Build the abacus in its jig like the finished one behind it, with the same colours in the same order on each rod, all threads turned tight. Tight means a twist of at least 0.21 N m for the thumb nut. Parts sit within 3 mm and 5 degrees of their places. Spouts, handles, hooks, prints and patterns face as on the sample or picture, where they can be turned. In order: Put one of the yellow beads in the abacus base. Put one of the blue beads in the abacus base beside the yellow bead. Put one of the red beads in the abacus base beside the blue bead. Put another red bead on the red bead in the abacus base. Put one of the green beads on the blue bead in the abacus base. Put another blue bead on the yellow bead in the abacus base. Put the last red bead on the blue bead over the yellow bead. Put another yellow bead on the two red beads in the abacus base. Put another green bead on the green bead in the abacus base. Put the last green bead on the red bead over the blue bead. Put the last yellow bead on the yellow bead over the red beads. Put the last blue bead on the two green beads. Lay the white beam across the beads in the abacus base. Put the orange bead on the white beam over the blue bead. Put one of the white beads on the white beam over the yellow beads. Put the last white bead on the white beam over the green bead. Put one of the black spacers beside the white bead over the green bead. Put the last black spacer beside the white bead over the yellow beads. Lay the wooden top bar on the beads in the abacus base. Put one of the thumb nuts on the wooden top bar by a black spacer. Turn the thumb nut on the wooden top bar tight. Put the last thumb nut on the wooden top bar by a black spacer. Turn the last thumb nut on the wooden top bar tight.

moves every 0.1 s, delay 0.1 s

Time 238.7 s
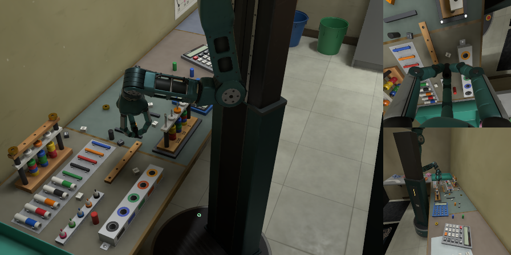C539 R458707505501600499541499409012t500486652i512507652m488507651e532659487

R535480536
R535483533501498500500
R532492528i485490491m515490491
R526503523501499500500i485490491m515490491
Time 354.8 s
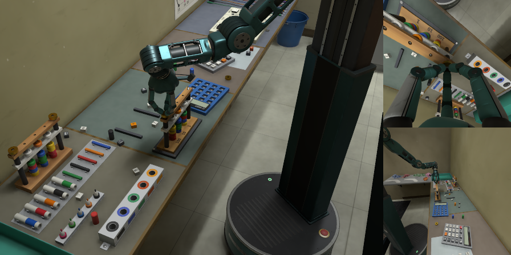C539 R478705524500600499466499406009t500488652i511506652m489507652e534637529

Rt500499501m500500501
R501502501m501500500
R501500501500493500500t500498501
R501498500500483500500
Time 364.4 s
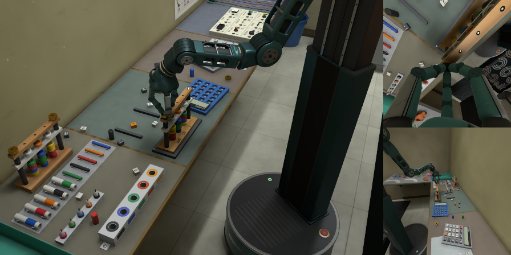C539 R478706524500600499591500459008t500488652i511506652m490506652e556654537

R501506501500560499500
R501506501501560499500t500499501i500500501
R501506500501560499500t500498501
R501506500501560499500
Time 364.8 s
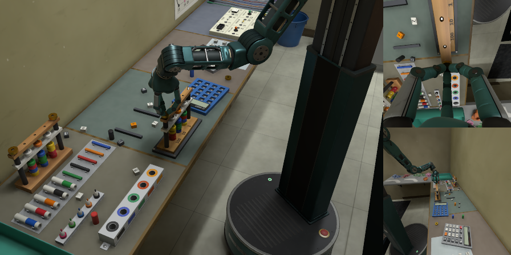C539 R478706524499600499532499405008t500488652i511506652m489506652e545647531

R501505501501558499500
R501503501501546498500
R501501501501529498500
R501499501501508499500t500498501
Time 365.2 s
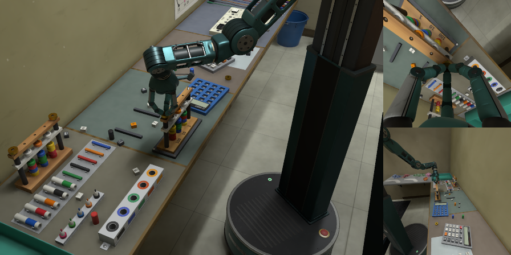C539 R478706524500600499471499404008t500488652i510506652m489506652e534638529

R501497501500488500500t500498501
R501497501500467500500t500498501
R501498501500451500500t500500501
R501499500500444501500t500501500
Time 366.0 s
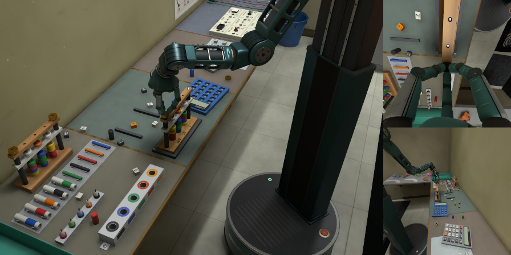C539 R478705524501600500580499440010t500487653i511506653m489507652e553653535

R501501502500444501500
R500502501500457501500
R500504501500473501500
R499506500500494500500
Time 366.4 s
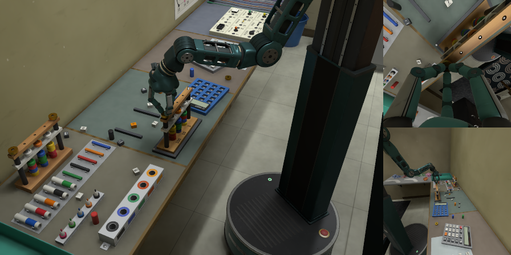C539 R478705524500600500600500497010t500487653i511506653m489506652e559656540

R500507500500513500500
R501507500500534499500
R501506500499550499500
R501506499500558499500
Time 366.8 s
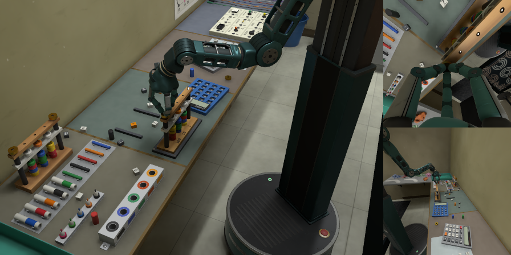C539 R478706524500600499591500460009t500488652i511506652m489507652e556654537

R501506499500560499500
R501506499500561499500
R500506499500561499500
R500506499501560499500
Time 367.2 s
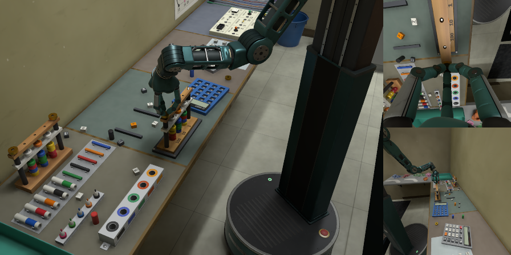C539 R478706524499600498532499405009t500488652i511506652m489507652e545647531

R500506500501557499500
R500504500501545499500
R500502500501530499500
R500502500500516499500t500498501
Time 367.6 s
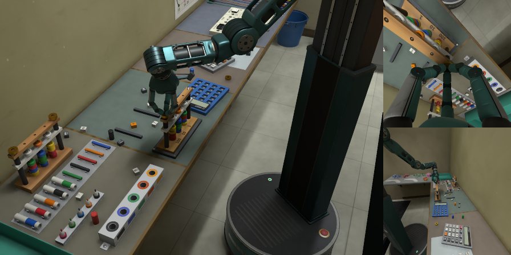C539 R478706524499600499470499404009t500488652i511506652m489507652e534638529

hold
Ri501501500
hold
R502502500501499500500t500495501i504502500m498501500
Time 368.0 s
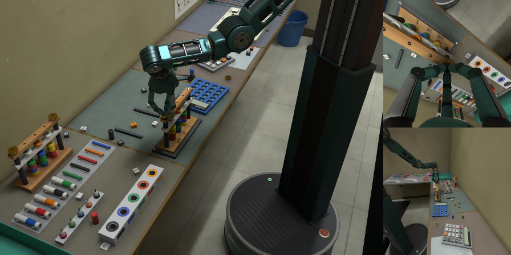C539 R478706524500600499465499406009t500488652i511506652m489507652e533637529

R501500500501492500500t500488501i508505500m493504500
R501499500501483500500t500481500i511507500m489507500
R501499501501466500500t500482500
R501499501500451500500t500494499
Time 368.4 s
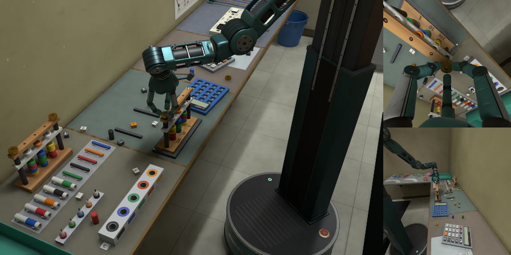C539 R478706524500600499490499400034t500471652i520512652m480511652e538641529

R501500501500444500500t500502500
R501499501500442500500
R501500500500442500500
R500500501500442501500
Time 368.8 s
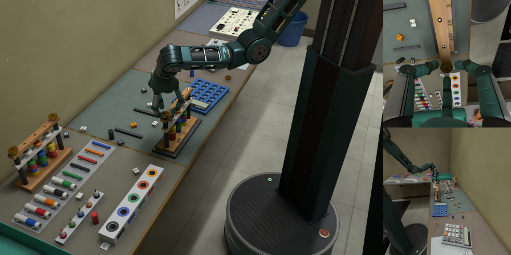C539 R478705524501600499565498424037t500473652i523513652m477513652e551651534

R500501501500442501500
R500500501500444501500
R500500501500456501500
R500500501500471501500
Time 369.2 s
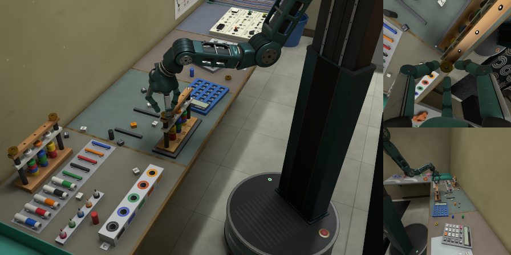C539 R478705524501600500599499489036t500473652i523513652m477513652e558656539

R500504500500486500500
R500507500
R500509500
R500508500
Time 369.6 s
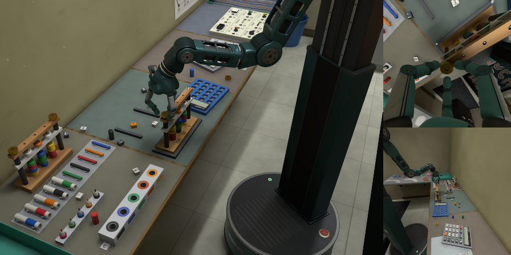C539 R478708524501600500600499502036t500473652i523513652m477513652e559656540

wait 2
R500500500
hold
Rt500503500i498499500m502499500
Rt500508500i496498500m504498500
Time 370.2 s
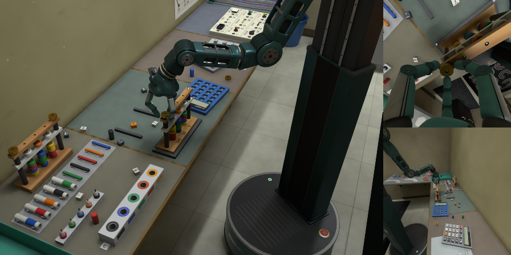C539 R478709524501600500600499502036t500474652i523513652m477513652e559656540

Rt500505500
Rt500505500i496498500m504498500
Rt500499500i496498500m504498500
Ri496498500m500500501
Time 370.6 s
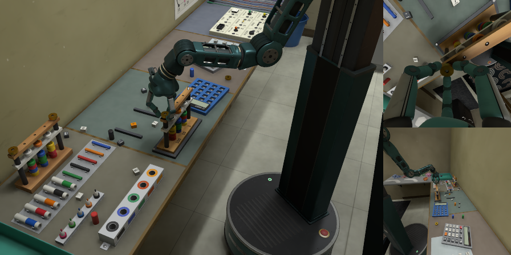C539 R478709524501600500600499502027t500478653i518511653m481511653e559656540

Rt500505498i495497498m505497498
Rt500516493i484491490m517490490
Rt500521491i478487486m523487486
Rt500519491
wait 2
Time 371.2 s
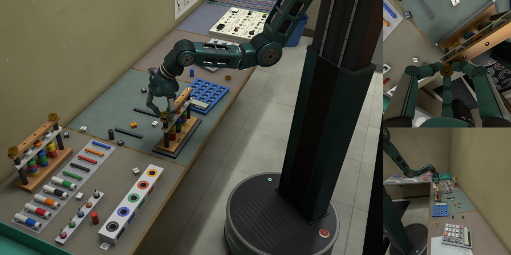C539 R478709524501600500600499502023t500480652i516509651m483510652e559656540

R500500500500508500500
R500500500500518500500
R501501500500533500500
R500501500500543500500
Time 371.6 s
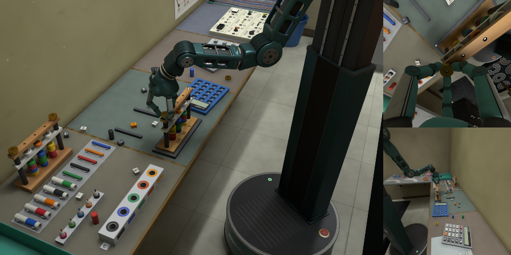C539 R478709524500600499597500478023t500480652i516509651m483510652e558656539

R500500501501539500500
R500500501501527500500
R500500500500514500500
R500500500t500520490i478488486m523488486
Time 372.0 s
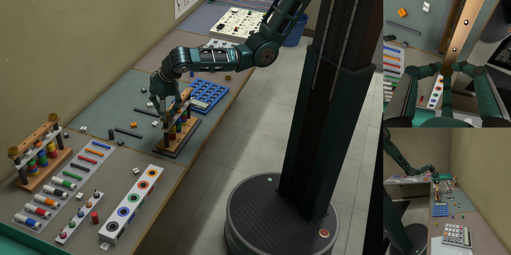C539 R478709524500600500580500440023t500480652i516509651m483510652e555653535

Rt500522488i475486484m525486484
Rt500524486i473485481m528484481
R500500500500503499500t500525486i472484480m529484480
R500500500500520499500m529484480
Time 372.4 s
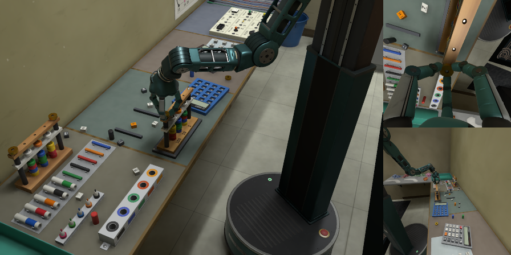C539 R478709524500600500579500439022t500480652i516509651m483510652e554653535

R501500500500536500500i471484480m529484480
R500500500500530500500
Rt500523488i474486483m527486483
Rt500525486i471484480m529484480
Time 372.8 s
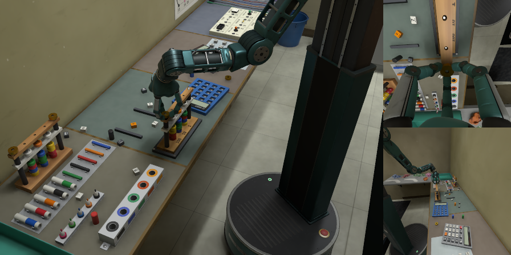C539 R478709524500600499553499415022t500481652i516510651m483510652e549650533

Rm529484480
Ri471484480m529484480
Ri471484480m529485480
R501500500500504500500i471484480m529485480
R501500500500521500500i471484480m529485480
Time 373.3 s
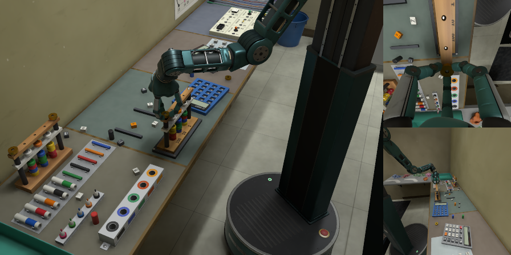C539 R478709524500600499552499415022t500481652i516509651m483510652e549650533

R500500500500536500500i471484480m529485480
R500500500501530500500i471484480m529485480
Rm529485480
Ri471484480m529485480
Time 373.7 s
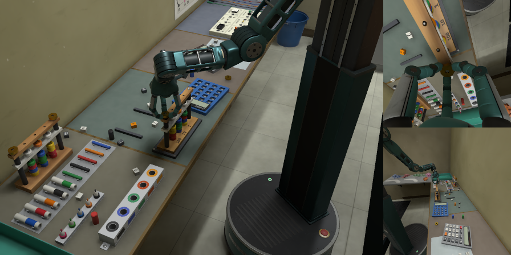C539 R478709524500600500519500402022t500481652i517510651m483510651e543646530

Ri471484480m529485480
Ri471485480m529486480
Ri471485480m529486480
R500500500500504500500i471485480m529486481
R500500500499521500500i471484480m529486481
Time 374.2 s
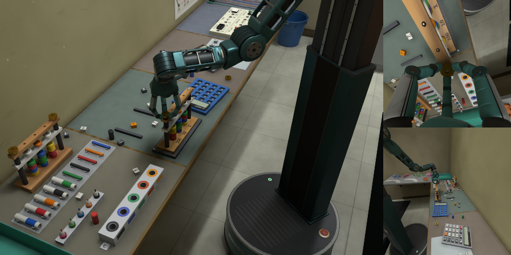C539 R478709524500600500519500402022t500481652i517510651m483510651e543645530

R501500500499536500500i471484480m529486481
R500500500500530500500i470484480m529486481
Ri470484480m529487481
Ri470484480m529487481
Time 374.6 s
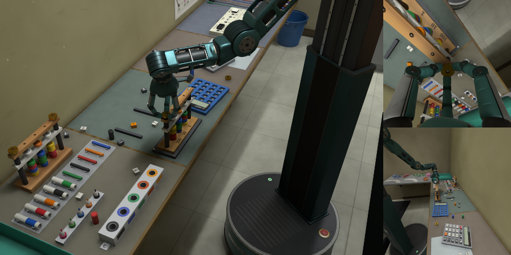C539 R478709525500600500484500401022t500482651i517510652m484509651e536640529

R501499499i470484480m529487481
Ri470484480m529487481
Ri470484479m529487481
Ri470484479m529488481
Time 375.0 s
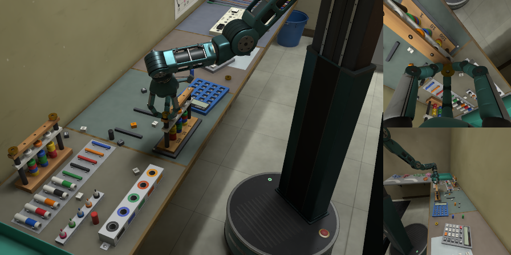C539 R478709524500600499484499401022t500482651i517510652m484509651e537640529

Ri470484479m529488481
Rt500512494i483491491m516494492
Rt500499500i499500500m501500500
Ri501500500m499500500
Rt500499500i501501500m499501500
Rt500499500i501501500m499501500
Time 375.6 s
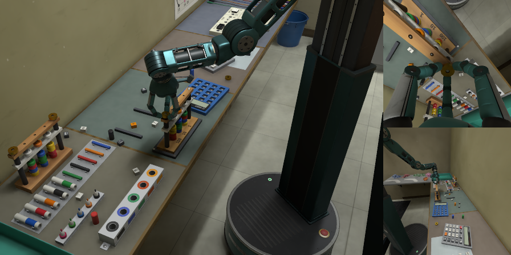C539 R478709524500600499483499401026t500479652i519511652m482510652e536640529

Rt500498500i502501500m498501500
Rt500497499m497501499
hold
Ri501501500m499501500
Rt500499501i501501500m499501501
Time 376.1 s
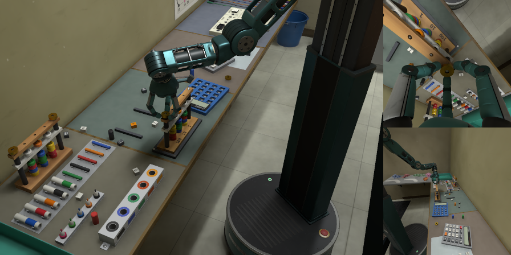C539 R478709524500600500483500401033t500475652i522513652m479512652e536640529

Rt500499501m499501501
Rt500498501m499501501
R500499500500496500500
R500498500500488500500
R500498500500475500500i501500500
R501499500500461500500
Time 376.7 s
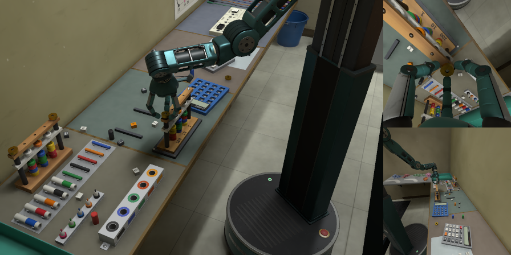C539 R478708524500600499494499400035t500474652i522513652m478513652e540643529

R501500500500452500500
R501500500500449500500m499500500
R500500500500448500500
R500500501500448501500
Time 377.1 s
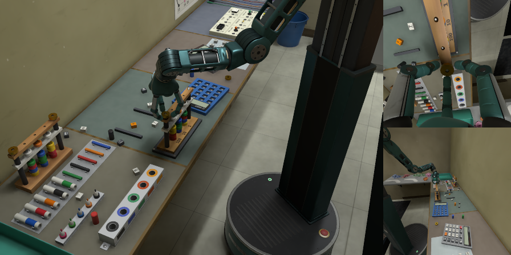C539 R478708524501600499557499418036t500474652i523513652m478513652e551651533

R500500501500448501500
R501500501500448500500
R500500501500455500500
R500500501500467501500
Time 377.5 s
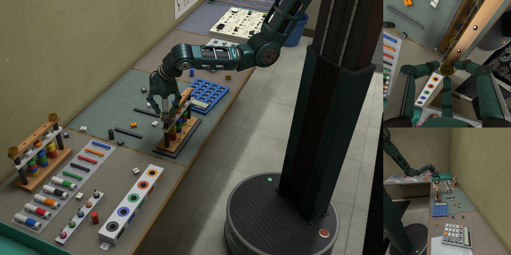C539 R478708524501600500597499477036t500474652i523513652m477513652e558656539

R500501500500480501500
R500501500500491500500
hold
R500501500
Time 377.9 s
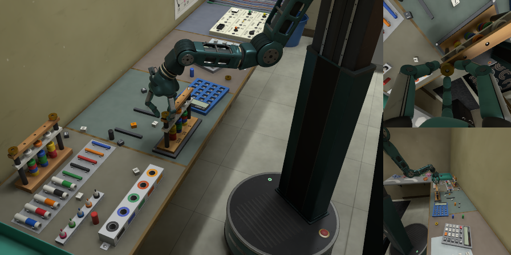C539 R478709524500600500600500502036t500474652i523513652m477513652e559656540

hold
hold
hold
Rt500505500i496498500m504497500
Rt500509500
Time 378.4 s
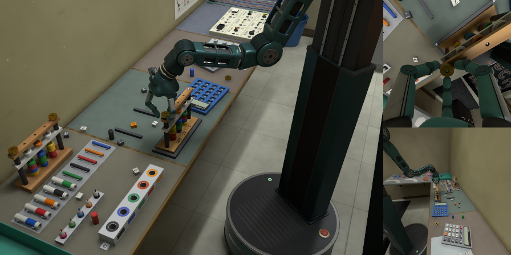C539 R478709524500600500600500502035t500474652i522513652m478513652e559656540

Rt500504500i496498500
Rt500505500i496497500m505497500
Rt500499500i496497500m501500500
Rt500501499i499499499m502499499
Rt500510495i488493493m513492493
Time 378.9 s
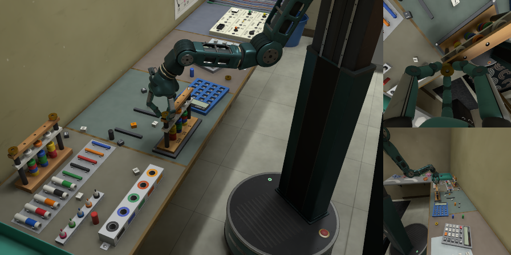C539 R478709524500600500600500502027t500479653i518511653m481511653e559656540

Rt500520491i478487486m523486486
Rt500519491
hold
hold
hold
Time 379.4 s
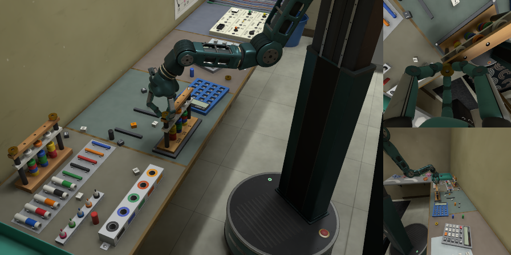C539 R478709524500600500600500502023t500481652i517510652m483510652e559656540

hold
R500500501500506500500
R500500501500513500500
R500500501500520500500
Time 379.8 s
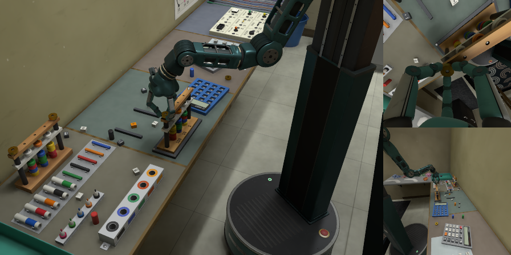C539 R478709524500600500600500494023t500481652i517510652m483510652e559656540

R501501500500525500500t500519490i476486485m524486485
R501500500500523500500t500521488i473484482m526484482
R502500501500518500500t500523487i469482478m528484480
R501500501501510500500
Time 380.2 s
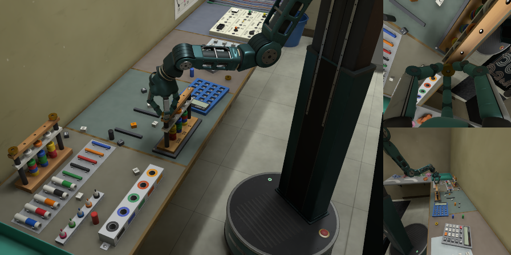C539 R478709524500600499594500465022t500482651i518510652m484509651e557655538

Rt500522488i470482479
hold
hold
R502500501499521499500
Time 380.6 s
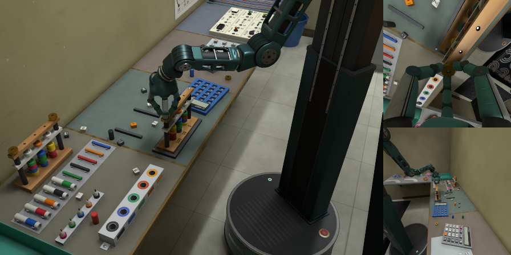C539 R478709524500600500592500462022t500483651i518511652m484509651e557655537

R502500501499538499500
R501500501500532500500
hold
R500500498500504500500
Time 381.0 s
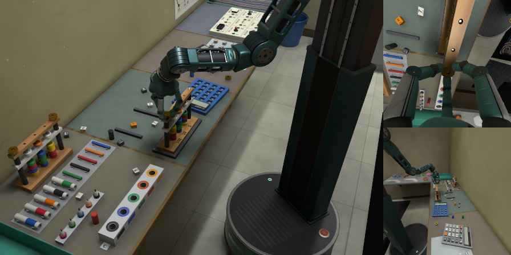C539 R478709525500600500573500432022t500483651i516510651m482511652e553653535

hold
hold
R500500498500521500500
R500500498500538500500
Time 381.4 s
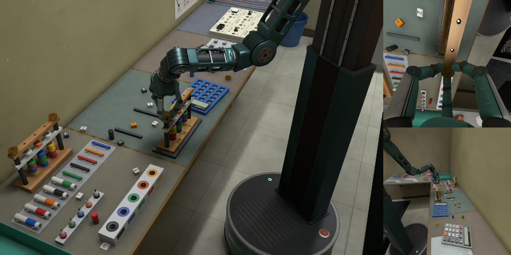C539 R478709525500600500566499425022t500483651i516509651m481511652e552652534

R499500498500531500500t500521488m532483479
R499500497500514500500
Ri473485481m533482479
hold
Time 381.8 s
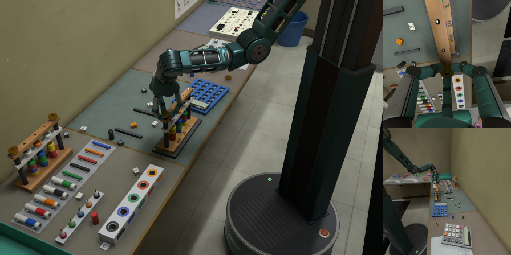C539 R478709525500600500543500410022t500483651i515509651m480511652e548649532

R499500498i473486481m533482479
Ri473486481m533482478
R499500498500503500500i473486481m533482478
R499500497500516500500i472486481m533482478
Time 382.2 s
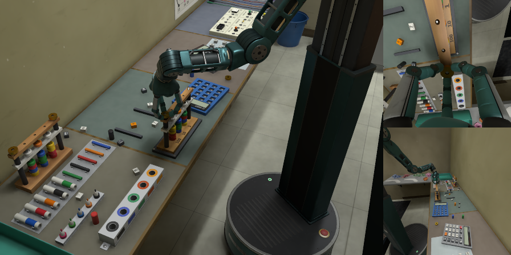C539 R478709525500600500543500410022t500483651i515509651m480511652e548649532

R499500497500527500500i472486481m533482478
R499500498500522500500i472487481m533482478
R500500501500511499500i473487482m530483479
Rt500526486i473487482m529484480
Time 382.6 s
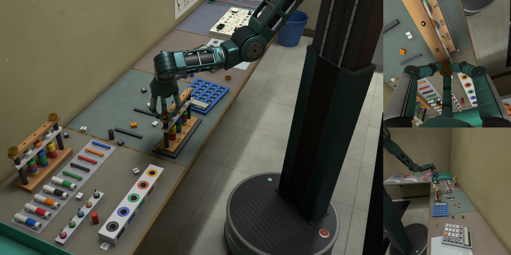C539 R478709524500600500519500402022t500479652i515509651m483510652e543645530

Ri473487482
Ri473487482
Ri473487482
R500500500500500500500i474487482
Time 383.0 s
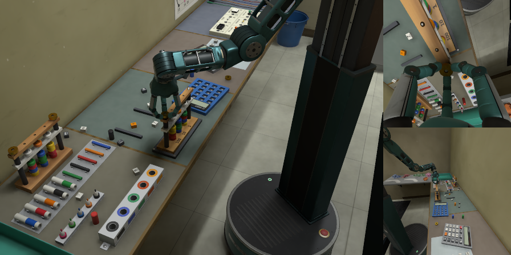C539 R478709524500600500519500402022t500479652i515509651m483510652e543645530

Ri474486482m528483480
hold
hold
R500500500500500500500i474486482m528482480
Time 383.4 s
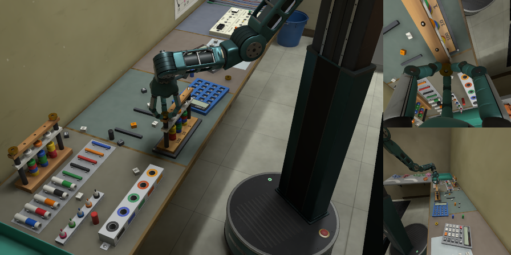C539 R478709524500600500520501402022t500479652i515509651m483510652e543645530

Ri474486482m528482480
Rm527482480
Rm527482480
Rt500525487i476486484m526483482
Rt500513495i488493494m513491493
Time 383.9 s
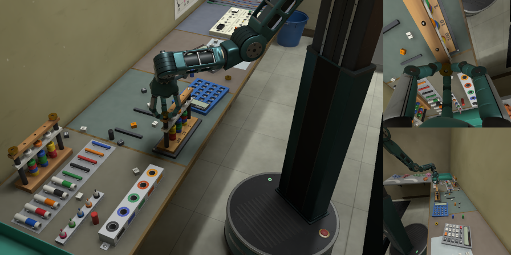C539 R478709524500600501521501402024t500478653i516509651m483510652e543645530

Rt500499500i499500500m500500501
Ri501500500m499500500
Rt500499500i501501500m499501500
Rt500499499i501501499m499501499
Rt500497499i502501499m498501499
Rt500494499i506504500m494503499
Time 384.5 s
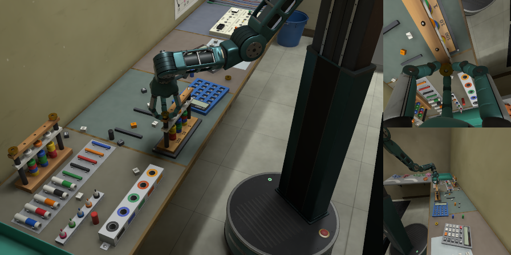C539 R478709524500600501520501402028t500475652i518510651m481511652e543645530

Rt500495500i507504501m494503500
Rt500498501
Rm498501501
hold
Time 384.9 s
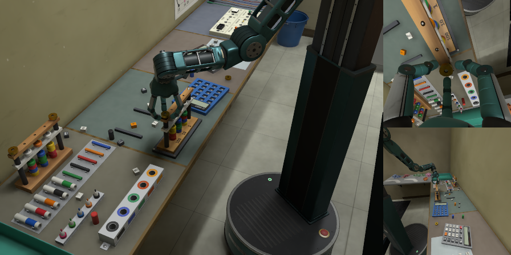C539 R478709524500600501520501402040t500472653i524514652m475514652e543645530

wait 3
R500492501499502500500
R501481502
R507476514
R517480531
